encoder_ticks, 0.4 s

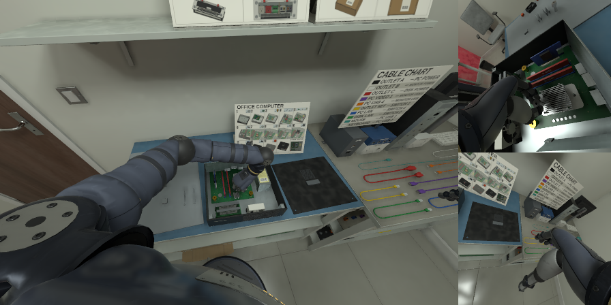R joints 83 101 -73 129 -101 64 -149, 410 -411 374, 0 0 -100, 100 0 0, 96, tips 15 -12 123, 21 106 124, 4 106 125, -13 107 122, -28 104 102. L joints 62 14 -93 72 74 -100 -166, 477 100 62, 11 -12 -99, 67 -72 16, 11, tips 19 -34 123, 23 -61 125, 6 -59 124, -10 -41 57, -22 -41 51. Torso joints 819. Base. Camera 123 27 727, 60 24 -76, 37 -93 0
2987,3201,1217,3515,897,2778,357,96,15,-12,123,21,106,124,4,106,125,-13,107,122,-28,104,102,2758,2212,995,2863,2886,908,156,11,19,-34,123,23,-61,125,6,-59,124,-10,-41,57,-22,-41,51,819,0,0,2048

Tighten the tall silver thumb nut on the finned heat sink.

2987,3201,1218,3516,896,2779,359,96,15,-12,123,21,106,124,4,106,125,-13,107,122,-28,104,102,2758,2216,997,2867,2888,907,160,6,19,-33,123,23,-62,125,6,-60,124,-9,-42,57,-21,-42,51,819,0,0,2048
